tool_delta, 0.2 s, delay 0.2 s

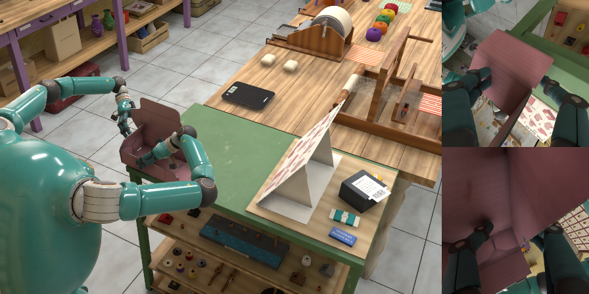R -274 1169 1318, -74 66 7, -41 -38 -83, 42, tips 0 -47 149, 12 10 146, -12 14 147. L -317 1134 1454, 39 52 -76, 51 57 64, 81, tips 0 50 146, 12 -48 147, -12 -49 146. Base. Camera 2057, 1 63 77, 100 -2 0

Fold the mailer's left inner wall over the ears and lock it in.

R511494509496502505501t500488499i500489495m500487495 L488500509486488475484t500489499i500500500m500503501 B500500500
